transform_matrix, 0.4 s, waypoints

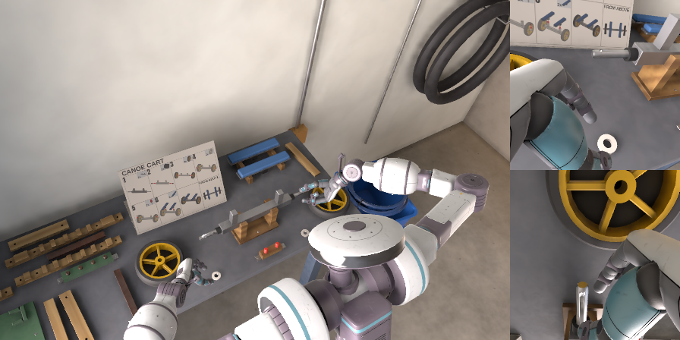R 594 -293 118, 43 86 -29, -27 -19 -95, 28, tips 21 25 153, 22 92 155, 9 54 93. L 479 248 78, -14 -67 -73, -99 9 11, 28, tips 21 -25 153, 22 -91 155, 9 -55 93. Base. Camera -267 619 1758, 51 -37 -77, -51 -86 8
right matrix: 0.863 -0.267 0.429 0.594 -0.483 -0.186 0.856 -0.293 -0.149 -0.945 -0.290 0.118; gripper: 0.028; thumb: 0.021 0.025 0.153; index: 0.022 0.092 0.155; middle: 0.009 0.054 0.093
left matrix: 0.004 -0.990 -0.141 0.479 -0.740 0.092 -0.667 0.248 0.673 0.107 -0.732 0.078; gripper: 0.028; thumb: 0.021 -0.025 0.153; index: 0.022 -0.091 0.155; middle: 0.009 -0.055 0.093
base: 0.000 0.000 0.000

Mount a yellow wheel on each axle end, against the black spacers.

right matrix: 0.936 -0.238 0.258 0.576 -0.350 -0.588 0.729 -0.340 -0.022 -0.773 -0.634 0.128; thumb: 0.022 0.025 0.153; index: 0.021 0.091 0.154
left matrix: 0.013 -0.998 -0.055 0.571 -0.961 0.002 -0.276 0.332 0.276 0.056 -0.960 0.106; thumb: 0.021 -0.024 0.154; middle: 0.009 -0.055 0.092
